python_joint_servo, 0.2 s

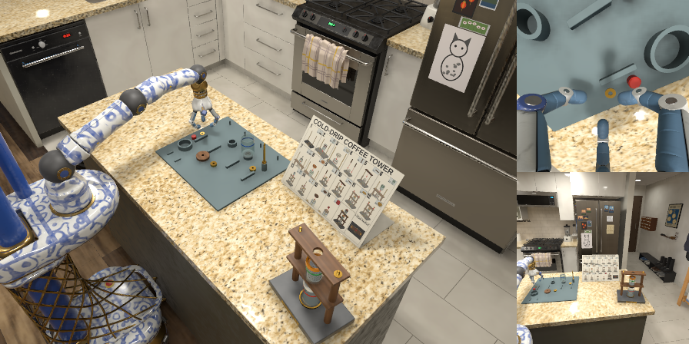R joints -3 66 14 36 -16 80 -110, 698 64 60, -1 -6 -100, -53 85 -4, 48, tips 0 -33 136, 27 16 134, -27 16 134. Torso joints 590. Base. Camera -109 -1222 1163, 48 55 -68, 75 -66 0
arm.servo_j([-0.045, 1.156, 0.251, 0.623, -0.286, 1.404, -1.928])
arm.gripper.move(0.048)
arm.move_thumb(0.000, -0.033, 0.136)
arm.move_index(0.027, 0.016, 0.134)
arm.move_middle(-0.027, 0.016, 0.134)
torso.move(0.590)
base.move(0.000, 0.000, 0.000)

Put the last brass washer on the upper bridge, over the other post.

arm.servo_j([-0.045, 1.148, 0.238, 0.653, -0.225, 1.357, -1.675])
arm.gripper.move(0.042)
arm.move_thumb(0.000, -0.029, 0.133)
arm.move_index(0.024, 0.014, 0.133)
arm.move_middle(-0.025, 0.014, 0.133)
